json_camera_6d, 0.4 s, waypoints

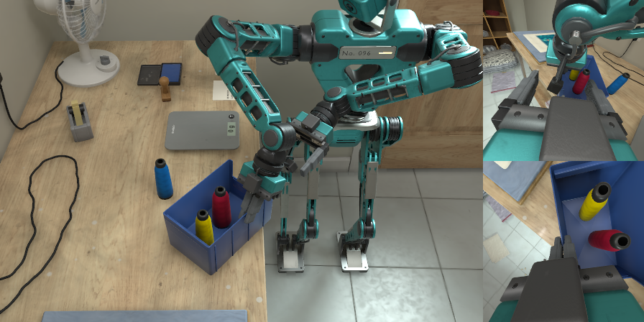R 13 129 1215, -33 87 37, -75 -48 45, 7. L 109 -4 1230, -64 69 -33, -75 -48 46, 94. Camera 1075, 0 -69 -72
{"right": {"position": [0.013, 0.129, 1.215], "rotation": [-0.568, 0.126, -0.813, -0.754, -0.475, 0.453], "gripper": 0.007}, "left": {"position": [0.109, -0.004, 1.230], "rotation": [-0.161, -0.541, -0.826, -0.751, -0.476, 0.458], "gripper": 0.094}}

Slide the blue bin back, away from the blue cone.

{"right": {"position": [0.005, 0.128, 1.215], "rotation": [-0.513, 0.153, -0.845, -0.805, -0.428, 0.411], "gripper": 0.000}, "left": {"position": [0.109, -0.004, 1.230], "rotation": [-0.160, -0.541, -0.825, -0.752, -0.475, 0.457], "gripper": 0.094}}
